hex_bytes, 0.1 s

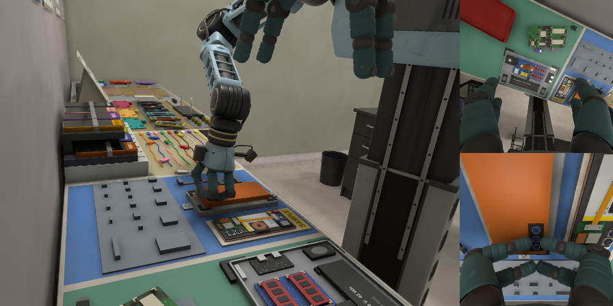R -23 332 641, -15 99 -7, 42 0 -91, 9, tips 19 -13 109, 19 12 110, -19 7 106, -19 -8 106. L 73 6 321, 0 100 0, -70 0 71, 112, tips 19 66 131, 19 -66 131, -19 -66 131, -19 66 131. Base. Camera 356, 2 32 95, 100 -7 0

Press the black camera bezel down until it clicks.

7FE7FB7FD800800800E9F8007B181F80085B83280080E80A8007F0801800800800800800800000800800800800800800800800800800800800800800800
